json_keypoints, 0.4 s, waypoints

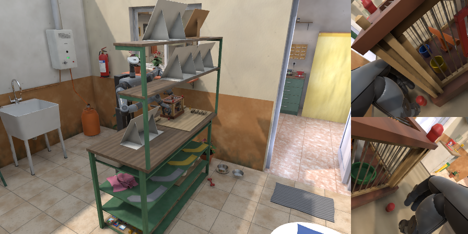R 522 -27 995, 0 0 -100, 85 53 0, 28, tips 17 25 123, 26 70 125, 6 70 124, -13 40 67. L 403 327 972, -1 0 -100, -100 -5 1, 29, tips 17 -24 124, 26 -69 125, 6 -69 125, -13 -40 67. Base. Camera 1816 -1952 1857, -49 80 -36, 85 52 0
{"right": {"points": [521.7, -27.4, 1114.7, 501.2, -40.5, 994.7, 542.1, -14.5, 994.7], "thumb": [17.1, 24.6, 123.2], "index": [25.6, 69.5, 124.9], "middle": [5.6, 69.6, 124.4], "ring": [-13.1, 40.3, 67.0]}, "left": {"points": [404.9, 326.8, 1091.6, 379.0, 325.9, 971.9, 427.7, 328.4, 971.3], "thumb": [16.8, -24.1, 123.8], "index": [25.5, -69.2, 124.7], "middle": [5.6, -69.5, 124.7], "ring": [-13.1, -40.1, 66.9]}, "base": [0.0, 0.0, 0.000]}

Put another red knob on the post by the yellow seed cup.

{"right": {"points": [532.7, -29.5, 1108.0, 506.6, -33.3, 988.5, 547.5, -7.4, 988.5], "thumb": [17.2, 24.3, 123.3], "index": [25.5, 69.5, 124.9], "middle": [5.6, 69.6, 123.8], "ring": [-13.1, 40.3, 67.3]}, "left": {"points": [406.2, 325.9, 1070.3, 381.5, 324.7, 950.3, 430.6, 327.2, 950.2], "thumb": [16.5, -24.2, 123.5], "index": [25.3, -69.2, 124.7], "middle": [5.6, -70.0, 124.7], "ring": [-13.2, -40.1, 67.0]}, "base": [0.0, -0.1, 0.000]}
